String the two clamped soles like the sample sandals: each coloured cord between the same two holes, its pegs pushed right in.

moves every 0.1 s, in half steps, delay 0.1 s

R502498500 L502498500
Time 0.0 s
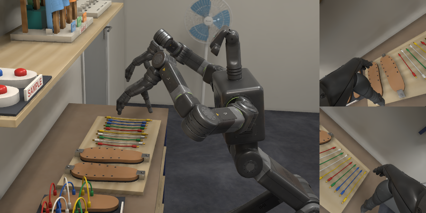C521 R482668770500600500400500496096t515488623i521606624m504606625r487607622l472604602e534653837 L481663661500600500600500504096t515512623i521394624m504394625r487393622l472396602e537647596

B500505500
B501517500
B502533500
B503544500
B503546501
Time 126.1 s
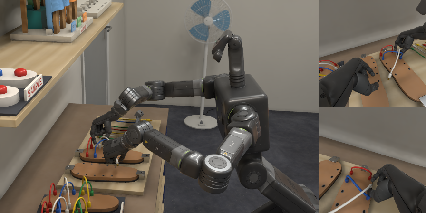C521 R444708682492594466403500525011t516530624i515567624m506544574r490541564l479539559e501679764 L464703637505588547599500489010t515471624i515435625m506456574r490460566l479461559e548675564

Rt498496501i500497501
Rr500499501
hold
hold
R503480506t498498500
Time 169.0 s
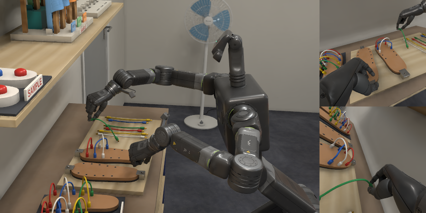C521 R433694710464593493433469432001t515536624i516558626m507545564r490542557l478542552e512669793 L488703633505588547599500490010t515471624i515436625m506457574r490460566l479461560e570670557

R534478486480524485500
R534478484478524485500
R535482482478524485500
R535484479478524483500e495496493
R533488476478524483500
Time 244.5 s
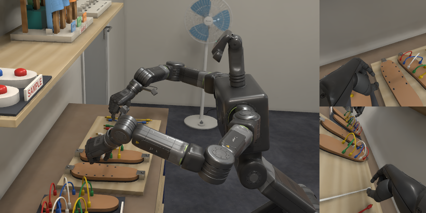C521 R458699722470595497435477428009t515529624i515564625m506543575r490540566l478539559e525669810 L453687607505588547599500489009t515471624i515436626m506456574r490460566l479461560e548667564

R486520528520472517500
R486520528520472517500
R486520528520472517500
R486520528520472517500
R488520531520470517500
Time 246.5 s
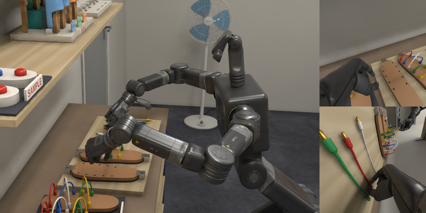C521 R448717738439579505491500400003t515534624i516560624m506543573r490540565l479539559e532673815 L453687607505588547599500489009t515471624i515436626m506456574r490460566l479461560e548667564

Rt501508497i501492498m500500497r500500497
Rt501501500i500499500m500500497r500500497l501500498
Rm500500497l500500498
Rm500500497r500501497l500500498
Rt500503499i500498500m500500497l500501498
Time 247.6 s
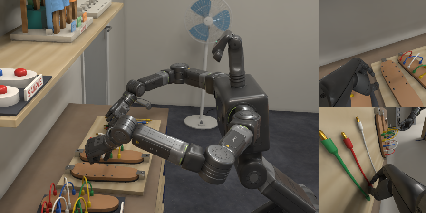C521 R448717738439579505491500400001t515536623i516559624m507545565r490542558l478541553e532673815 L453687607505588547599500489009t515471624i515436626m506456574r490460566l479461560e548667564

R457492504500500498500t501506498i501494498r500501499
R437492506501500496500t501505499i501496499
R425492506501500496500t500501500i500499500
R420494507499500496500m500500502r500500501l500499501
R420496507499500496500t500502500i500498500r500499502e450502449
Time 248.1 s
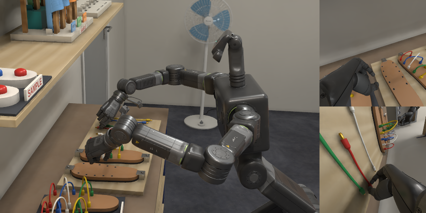C521 R436716740441581506491500400001t515536624i516559624m507545563r490543556l478542551e525674809 L453687607505588547599500489009t515471624i515436626m506456574r490460566l479461560e548667564

R426502508501500496500t500504499i500496499l501499502
R437504506t500503499i500497499
R453512504500502500500m500499501
R469518504500502500500t501503499
R487512504m500500501r500500501
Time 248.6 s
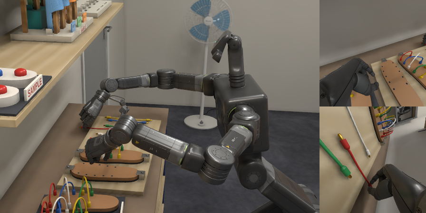C521 R418718741444583505491500400001t515536624i516559625m507544565r490542559l479540553e514676797 L453687607505588547599500489009t515471624i515436626m506456574r490460566l479461560e548667564

Rm500500501
R502498502t500502500
hold
hold
Rt500501500i500499500
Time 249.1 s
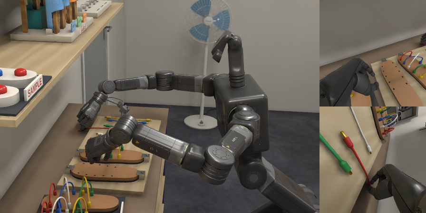C521 R416720742444583506490500400000t515537624i516558624m507544566r490542559l479540553e513677795 L453687607505588547599500489009t515471624i515436626m506456574r490460566l479461560e548667564

R502498500500500502500t500499500i500501500
R504502501501500508500
R506506501502500516500
R508510501501500520500
R508510501500500518500
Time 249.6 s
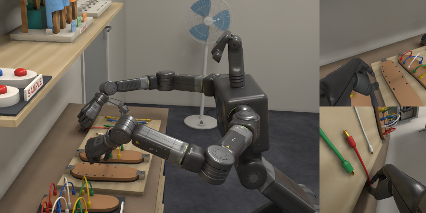C521 R416720741439579506490501400001t515536624i516559624m507544566r490542559l479540553e515677797 L453687607505588547599500489009t515471624i515436626m506456574r490460566l479461560e548667564

R504506501500500512500t501500499
hold
hold
hold
Rt500499501i499501501m499500508r500498507l500499506
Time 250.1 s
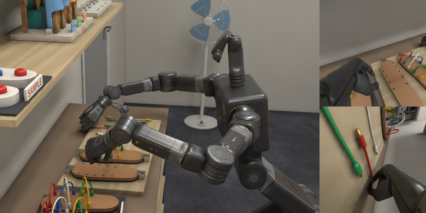C521 R417722741432573507490500400002t515535623i516560625m507544567r490542559l479540553e517679799 L453687607505588547599500489009t515471624i515436626m506456574r490460566l479461560e548667564

Rt500503500i500497500m499500506r500499505l500499505
Rt501504499i501495498m500500501r500500501l500500501
Rt501506499i501494498r500500497
Rr500500497
Rm500500497r500500497l500501498
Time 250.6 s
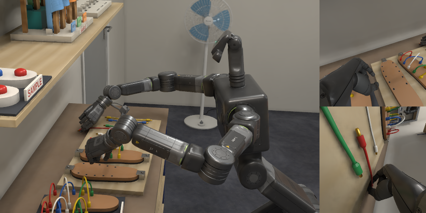C521 R417722741432573507490500400001t515535623i516559624m506544570r490541562l479540556e517679799 L453687607505588547599500489009t515471624i515436626m506456574r490460566l479461560e548667564

Rm500500497l500501498
Rm500500497r500500497l500501498
R504496503m500500497r499501498l500500498
R506484501494506497500
R510468501491512493500
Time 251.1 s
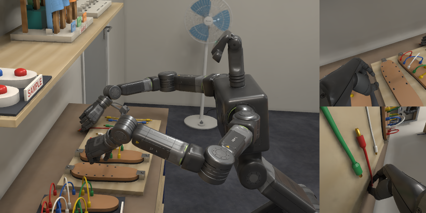C521 R417721741433574507490500401001t515536624i516559625m507544566r490541558l478541553e517679799 L453687607505588547599500489009t515471624i515436626m506456574r490460566l479461560e548667564

R514454500487516490500e503470508
R516446498485520490500
R517440496482524487500
R519438496480526485500
R517438490480526485500
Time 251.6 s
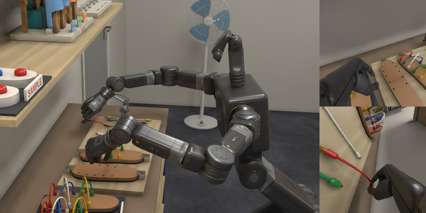C521 R421709741441581507472488405001t515536624i516559625m507544565r490542558l478541553e519672802 L453687607505588547599500489009t515471624i515436626m506456574r490460566l479461560e548667564

R516442484480526485500
R516448474480526485500
R516452468480528485500
R515456462480528485500e491472489
R516460460480526485500e488472484
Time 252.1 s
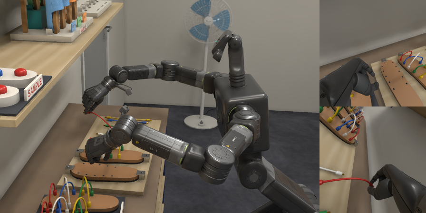C521 R425696735454589505448477418001t515536624i516559625m507544565r490542558l478541553e518666802 L453687607505588547599500489009t515471624i515436626m506456574r490460566l479461560e548667564

R514460457480526485500
R514460457480526485500
R516458458480526485500
R516460460480528485500
R516462456480528485500t500506498m500501500r500501499
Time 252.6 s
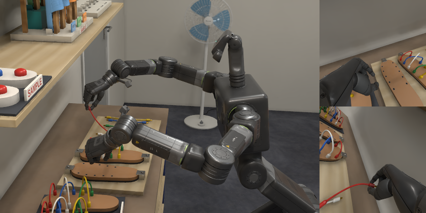C521 R428686723466594497427472437001t515536624i516559625m507544565r490542558l478541553e515660798 L453687607505588547599500489009t515471624i515436626m506456574r490460566l479461560e548667564

R514464455480526487500
R511468449480526487500
R508472441480526485500
R503480430480526485500e472482442
R501486421480526485500e471482433
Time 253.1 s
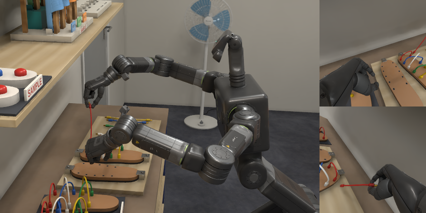C521 R431678708477596487411473462001t515536624i516559625m507545565r490542557l478541552e510656789 L453687607505588547599500489009t515471624i515436626m506456574r490460566l479461560e548667564

R499492415480528485500e470490425
R496498409480528485500e469494413
R495498404480526487500e474494410
R497498405480526487500
R496498407480526487500
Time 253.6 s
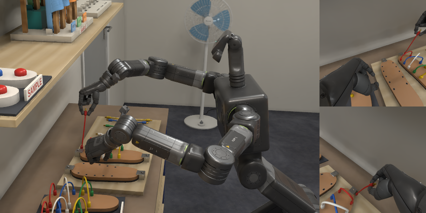C521 R429678684485595474402481489001t515536624i516559625m507545565r490542557l478541552e502652769 L453687607505588547599500489009t515471624i515436626m506456574r490460566l479461560e548667564

R495498404480526487500
R496500407480526485500
R498502409480526485500e504498396
R501514419484522488500e509496406
R505526432487516492500e512498429
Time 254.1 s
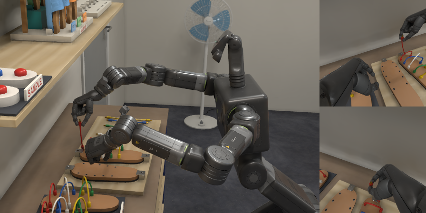C521 R428678658489591460401495514001t515536624i516559625m507545565r490542557l478541552e499653743 L453687607505588547599500489009t515471624i515436626m506456574r490460566l479461560e548667564

R509546451489510494500t502505499e506512454
R512560467491506495500
R514574484495500495500
R515576494498496498500
R514570500500496500500
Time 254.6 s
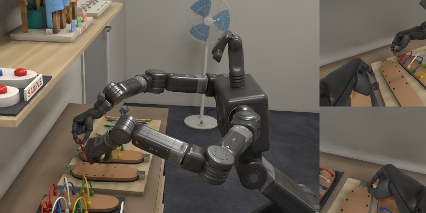C521 R430693648492588454402501520001t516536624i516559625m507545565r490542557l478541552e500657733 L453687607505588547599500489009t515471624i515436626m506456574r490460566l479461560e548667564

R512558502500496500500
R508544501
R504532503
R502516502
hold
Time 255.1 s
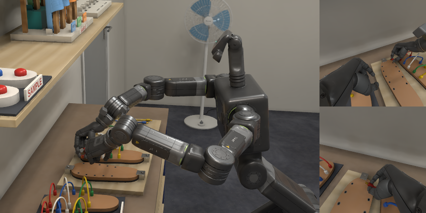C521 R432707647493588454402501518001t516536624i516559625m507545565r490542557l478541552e499665735 L453687607505588547599500489009t515471624i515436626m506456574r490460566l479461560e548667564

hold
R504496503
hold
hold
hold
R501496504 L501496504
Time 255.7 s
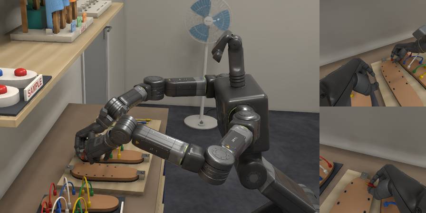C521 R432707647493588454402501518001t516536624i516559625m507545565r490542557l478541552e499666735 L453687607505588547599500489009t515471624i515436626m506456574r490460566l479461560e548667564

hold
R501496504
hold
hold
R504496503
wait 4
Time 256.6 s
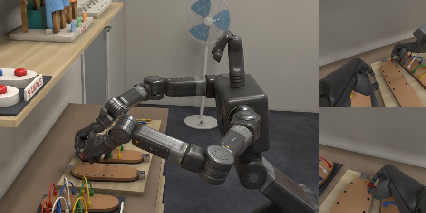C521 R432707648493588454402501518001t516536624i516559625m507545565r490542557l478541552e499666736 L453687607505588547599500489009t515471624i515436626m506456574r490460566l479461560e548667564

hold
hold
hold
hold
hold
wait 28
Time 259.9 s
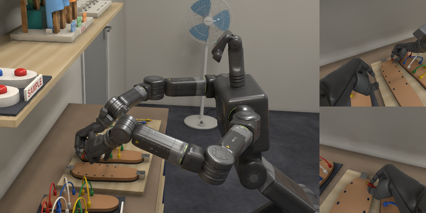C521 R432707648493588454402501518001t516536624i516559625m507545565r490542557l478541552e499666736 L453687607505588547599500489009t515471624i515436626m506456574r490460566l479461560e548667564

hold
hold
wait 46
R497476506502494502500t500506498i501493498
R491452509503486504500t500507498i501492498m500500499l501501499
R486432516505478505500r500501499
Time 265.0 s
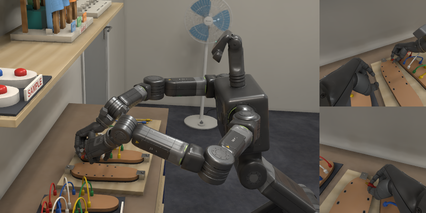C521 R432705648493589454401501516001t516536624i516559625m507545565r490542557l478541552e499665736 L453687607505588547599500489009t515471624i515436626m506456574r490460566l479461560e548667564

R487424520505474505500t501508498m500500498l500501499
R484416526507470507500
R486416528507468507500
R486416532509466507500
R485420536509466507500t502510496i502490496r500500499
